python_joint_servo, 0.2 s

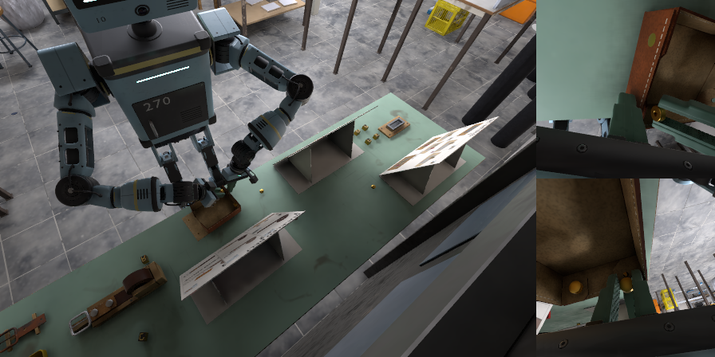R joints 68 27 -86 97 86 -51 -38, 369 28 854, -16 62 -77, -99 -15 8, 17. L joints 88 36 -113 112 67 -44 -89, 363 74 835, 4 -38 -92, 13 -91 38, 0. Torso joints 499. Base. Camera 928 -102 1795, -46 30 -83, 50 86 3
right.servo_j([1.188, 0.479, -1.498, 1.695, 1.498, -0.884, -0.660])
right.gripper.move(0.017)
left.servo_j([1.543, 0.625, -1.976, 1.949, 1.173, -0.762, -1.560])
left.gripper.move(0.000)
torso.move(0.499)
base.move(0.000, 0.000, 0.000)

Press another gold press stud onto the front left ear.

right.servo_j([1.182, 0.475, -1.498, 1.684, 1.503, -0.882, -0.671])
right.gripper.move(0.000)
